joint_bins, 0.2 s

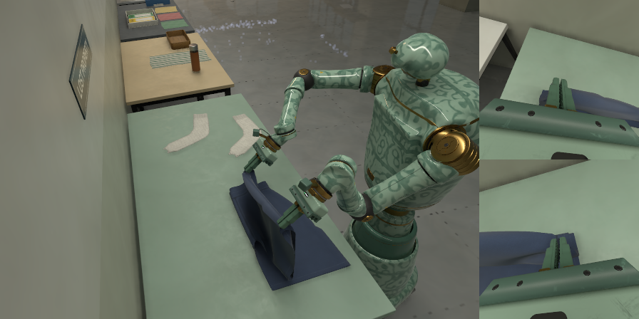R joints 95 23 -106 92 -158 63 -119, 631 -52 963, 71 17 -69, 24 -97 0, 5. L joints 47 -6 16 117 36 -133 38, 571 335 1086, 72 17 -68, 23 -97 0, 3. Torso joints 330. Base. Camera 717 917 1791, -4 -78 -63, -100 8 -3

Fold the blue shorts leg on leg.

129 129 128 130 127 129 129 10 128 127 129 130 129 126 128 0 128 125 128 128
